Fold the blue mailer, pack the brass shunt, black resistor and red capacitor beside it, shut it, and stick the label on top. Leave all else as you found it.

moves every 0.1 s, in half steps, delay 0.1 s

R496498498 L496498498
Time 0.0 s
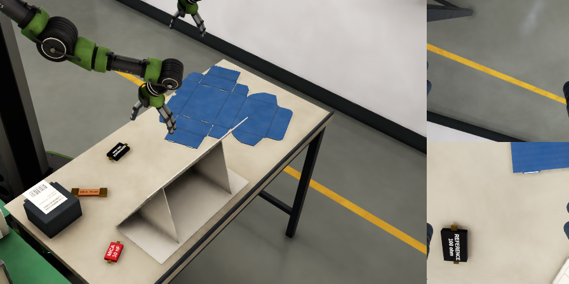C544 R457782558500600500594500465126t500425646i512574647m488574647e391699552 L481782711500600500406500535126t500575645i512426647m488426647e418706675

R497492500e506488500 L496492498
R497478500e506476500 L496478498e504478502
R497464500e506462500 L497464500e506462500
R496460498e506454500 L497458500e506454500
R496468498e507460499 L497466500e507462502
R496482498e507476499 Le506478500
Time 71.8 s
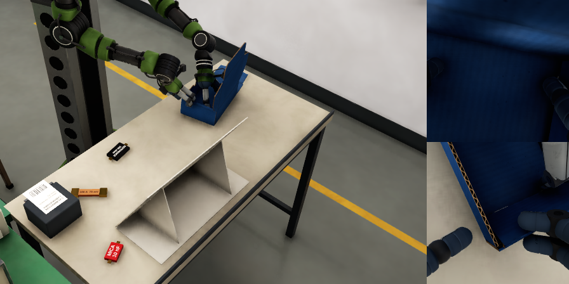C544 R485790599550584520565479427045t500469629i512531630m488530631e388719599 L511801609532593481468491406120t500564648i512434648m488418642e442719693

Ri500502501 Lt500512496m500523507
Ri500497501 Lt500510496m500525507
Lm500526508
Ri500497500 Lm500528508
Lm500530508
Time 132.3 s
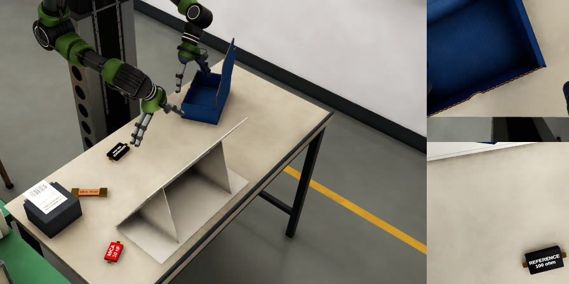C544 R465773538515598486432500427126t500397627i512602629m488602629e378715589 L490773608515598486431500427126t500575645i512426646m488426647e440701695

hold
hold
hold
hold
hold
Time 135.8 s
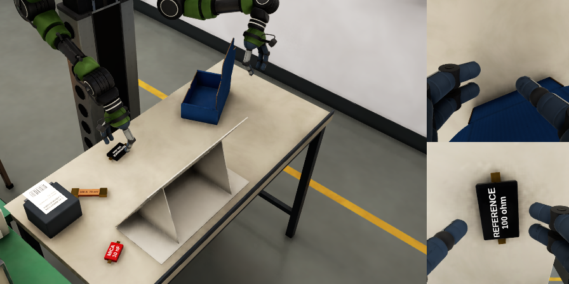C544 R429795544494600497414497552060t500461645i512538646m488538646e360702608 L546755606515598485432499427035t500526646i512475647m488475647e470719653

hold
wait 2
L498498501
hold
L500498503
hold
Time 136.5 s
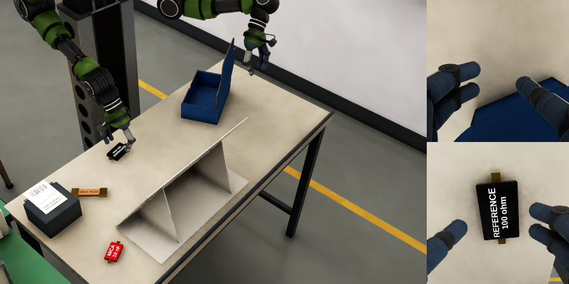C544 R429795544494600497414497551060t500461645i512538646m488538646e360702608 L546755606515598486432500427035t500526646i512475647m488475647e470719653

hold
hold
R496524501
R497544503
R497550503
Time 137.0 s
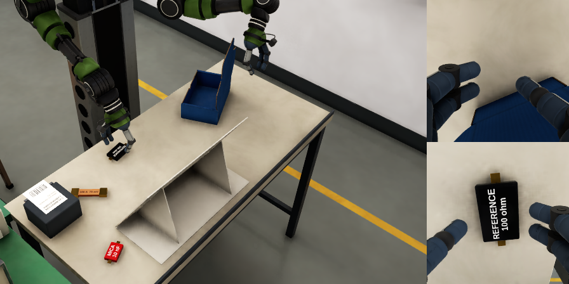C544 R429798544494600497414496551060t500461645i512538646m488538646e361703608 L547755607515598486432500427035t500526646i512475647m488475647e470719653

R498536501
R498520501
hold
hold
Rt500498501
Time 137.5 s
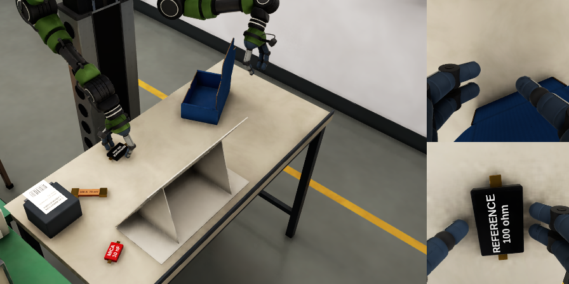C544 R429802544495600497414498552059t500462645i512538646m488538646e362704607 L546755607515598486432500427035t500526646i512475647m488475647e470719653

hold
Rt500503501i500496500m500496500
Rt500505500i500495500m500495500
Rt500505500m500495500
Ri500495500m500495500
Rt500504500i500495500m500495500
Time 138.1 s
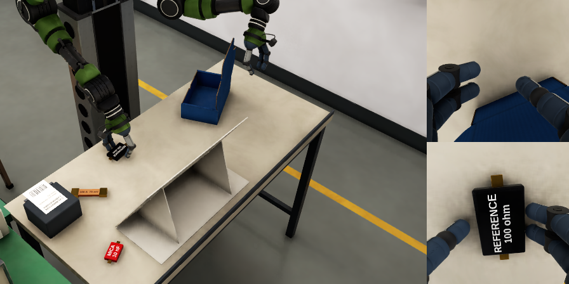C544 R429802544496600496414498552053t500464645i512534646m488534646e362704607 L547755607515598486432500427035t500526646i512475647m488475647e470719653

Rt500504500i500495500m500495500
Rt500500501i500495500m500495500
Ri500495500m500495500
Ri500495500m500495500
Ri500495500m500495500
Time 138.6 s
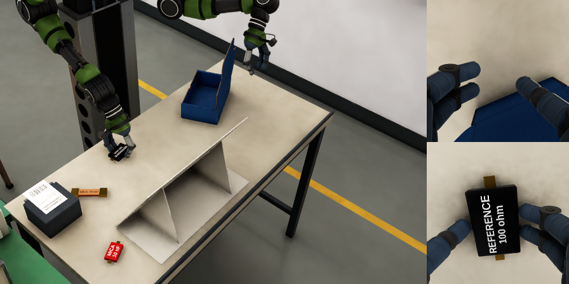C544 R429802544496600496414498552046t500464645i512527646m488527647e362703607 L547755607515598486432500427035t500526646i512475647m488475647e470719653

Ri500495500m500495500
Rt500501500i500499500m500499500
Rt500508499i500496499m500496499
Rt500514497i500492497m500492497
Rt500518496i500489496m500488496
R494504502m500489497
